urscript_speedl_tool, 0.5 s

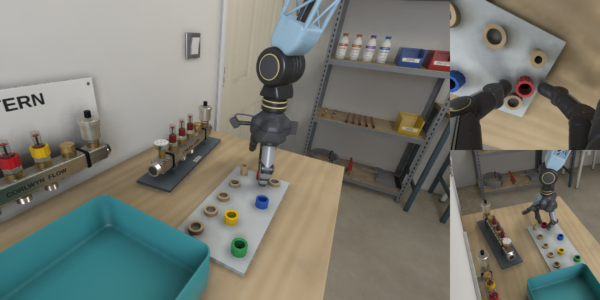R 129 344 561, 0 100 0, 10 0 99, 40, tips 0 -33 176, 30 122 159, 0 30 178, -30 125 157. Camera 378, 3 45 89, 100 -7 0

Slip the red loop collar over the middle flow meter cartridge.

speedl(in_tool([0.000, 0.000, 0.001, 0.00, 0.00, 0.00]), a=5)
rq_move(206)
set_thumb([0.000, 0.012, -0.001])
set_index([0.000, -0.001, 0.003])
set_middle([0.000, -0.011, 0.000])
set_ring([0.000, 0.000, 0.000])
